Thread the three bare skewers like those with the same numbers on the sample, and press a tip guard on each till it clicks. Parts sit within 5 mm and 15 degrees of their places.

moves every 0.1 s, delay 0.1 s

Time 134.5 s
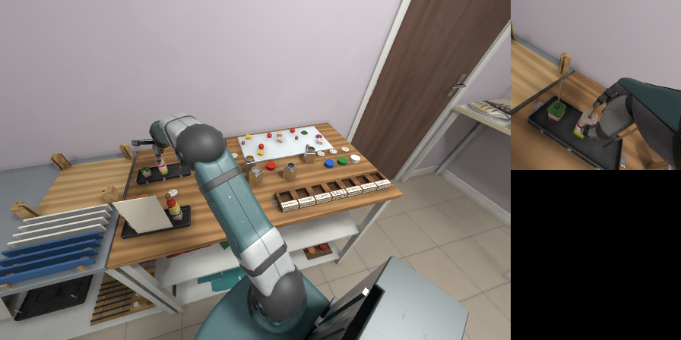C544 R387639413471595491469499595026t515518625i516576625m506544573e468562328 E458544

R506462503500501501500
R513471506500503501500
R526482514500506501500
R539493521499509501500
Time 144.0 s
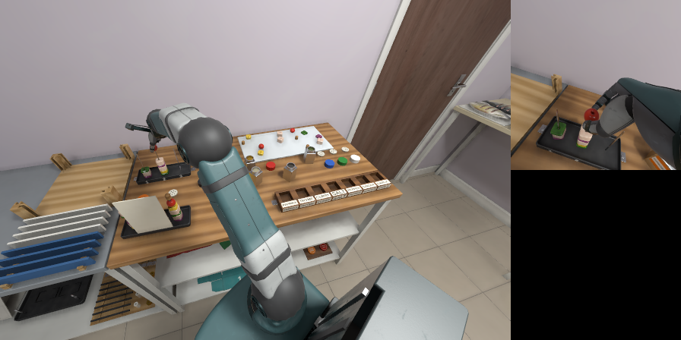C544 R387626413455589493485500599014t516527624i515567625m507545563e472556323 E458544

R500522500
R500525500
R500523500t501507499i501494499
R500514500t500502500i500498500
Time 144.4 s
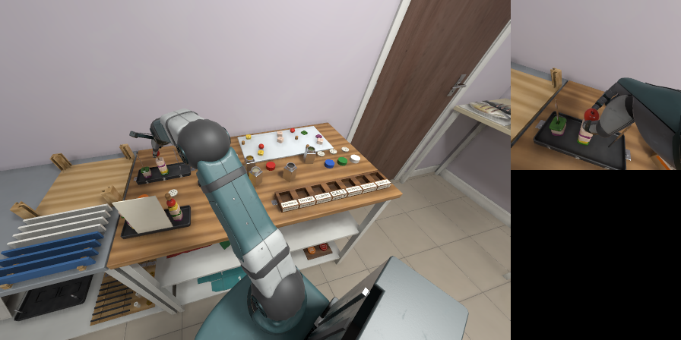C544 R387635413455589493485500599014t516527624i515567625m507545563e471558325 E458544

R500506500t500499500i500501500
Rt500497500i500503500
Rt500495500i500505500
Rt500493500i500506500m500499505
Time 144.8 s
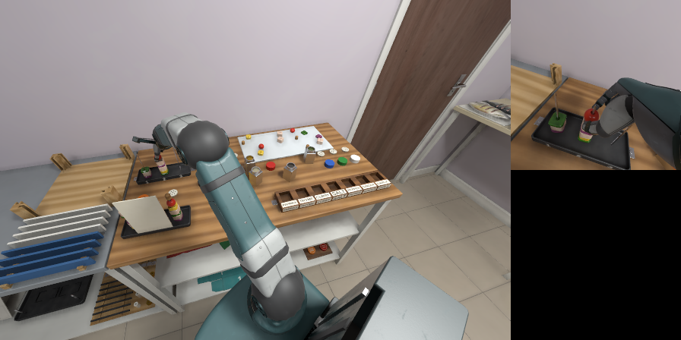C544 R387639413455589493485500599017t515525624i515569626m507545563e470559326 E458544

Rt500495500m500498507
Rm500498508
R501498500t500497500i500503500m499500506
R501492500t500498500i500502500
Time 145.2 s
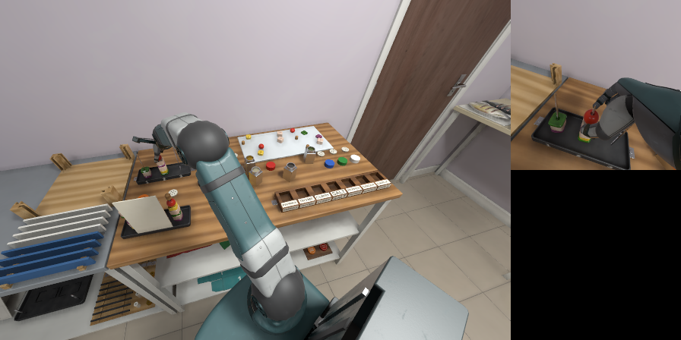C544 R387639413455589493485500599024t515519624i515574626m507543570e470559326 E458544

R500483500m500501503
R501473501
R505469503500500499500
R519473508500502499500
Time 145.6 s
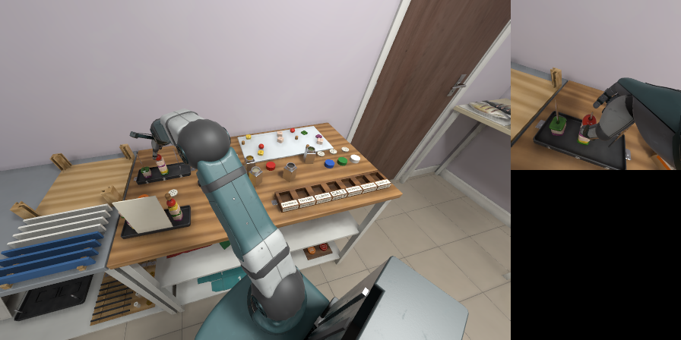C544 R387632413455589494485500599027t515518624i515576626m506543574e471557324 E458544

R532483513500504499500
R543494518500506498500
R549502520500506498500
R551507521500507498500
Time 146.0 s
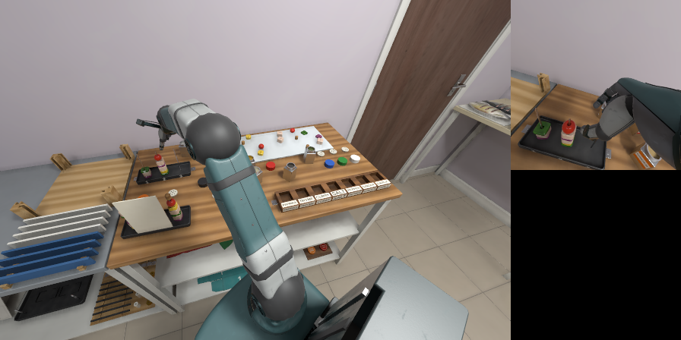C544 R399624418456590496490500600027t515518624i515576626m507544574e477553323 E458544

R552510521500507498500
R552511522500507497500
R552511522500507497500
R552511522500507498500
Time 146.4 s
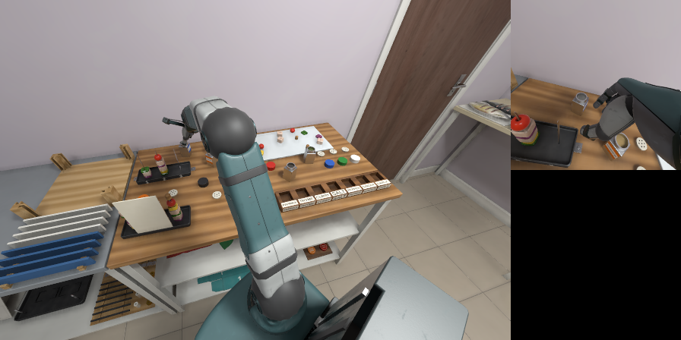C544 R420628427459591500501500600027t515518624i515576626m507544574e484552325 E458544

R552511521500507498500
R552511521500507498500
R552510522500507498500
R553511522500507498500
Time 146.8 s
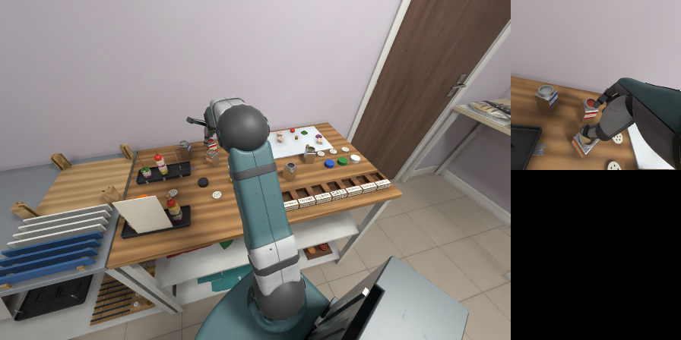C544 R442633436462592505511500599027t515518624i515576626m507544574e490552328 E458544

R553511522500507498500
R552511521499507498500
R552510521499507498500
R552511521500507498500
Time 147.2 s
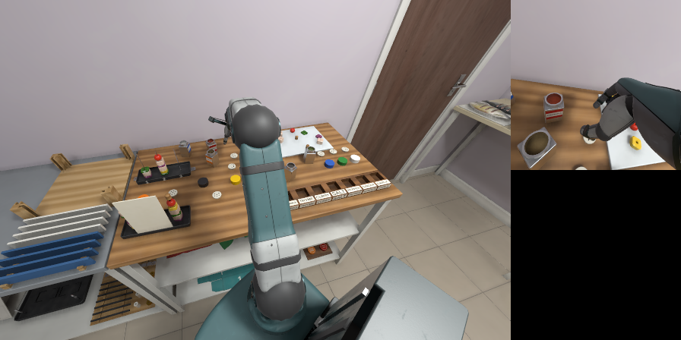C544 R466638447466594508523500597027t515518624i515576626m507544574e498556335 E458544

R552511521500507498500
R552511521499507498500
R552511521499506498500
R552511521500506498500
